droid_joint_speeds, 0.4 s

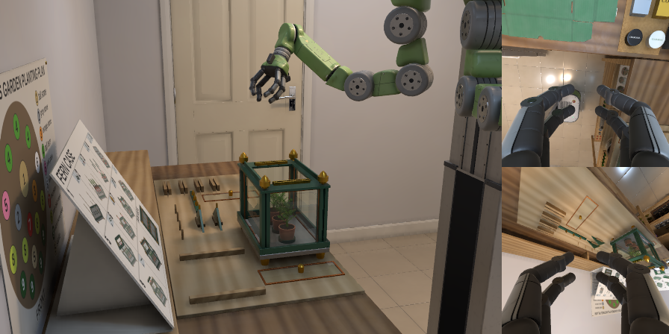R joints 41 -14 82 60 163 149 -29, 498 -346 331, 49 41 -77, -64 77 -1, 32, tips 18 -24 146, 18 25 147, -18 24 147, -18 -24 147. L joints 70 -1 78 44 75 -165 -170, 235 635 252, 0 4 -100, 100 9 0, 32, tips 18 24 147, 18 -24 147, -18 -24 146, -18 24 146. Torso joints 847. Base. Camera 880 1266 550, -20 -94 -27, -98 21 -1

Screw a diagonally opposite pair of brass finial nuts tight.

[0.00, 0.01, 0.00, -0.01, 0.00, 0.00, 0.00, 0.74, 0.000, 0.000, 0.000, 0.000, 0.000, 0.000, 0.000, 0.000, 0.000, 0.000, 0.000, 0.000, 0.00, 0.00, 0.01, 0.00, 0.00, 0.00, 0.00, 0.74, 0.000, 0.000, 0.000, 0.000, 0.000, 0.000, 0.000, 0.000, 0.000, 0.000, 0.000, 0.000, 0.000, -0.056, 0.103, 0.082]
